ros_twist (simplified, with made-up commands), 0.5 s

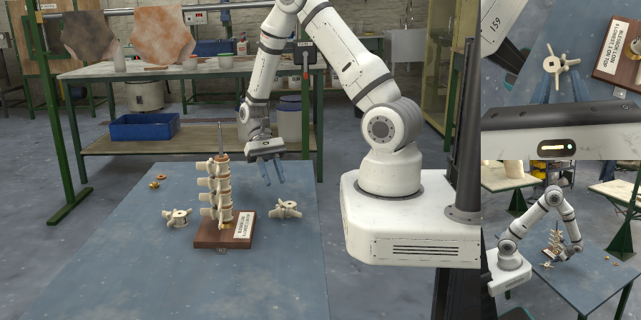R 349 -104 90, -32 62 -72, 89 46 0, 32. Base. Camera 245 1035 557, 16 -93 -33, -99 -15 -6

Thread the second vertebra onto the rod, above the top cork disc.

twist: {linear: {x: -0.021, y: 0.005, z: -0.035}, angular: {x: 0.00, y: 0.00, z: 0.00}}
gripper: {position: 0.032}
cmd_vel: {linear: {x: 0.000, y: 0.000}, angular: {z: 0.000}}
